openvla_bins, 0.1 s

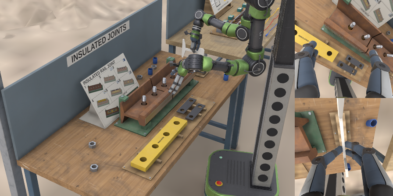R 321 -324 2832, 3 79 61, 52 -53 67, 1, tips 0 -10 145, 12 9 146, -12 9 146. L 135 -85 2243, -47 62 63, 5 -69 72, 126, tips 0 75 145, 12 -74 147, -12 -74 147. Base. Camera 1415, 0 -84 -54

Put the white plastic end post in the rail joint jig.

115 122 116 130 129 129 0 128 128 128 128 128 128 128 128 128 128 128 128 128 128 128 255 128 128 128 128 128 128 128 128 128 128 128 128
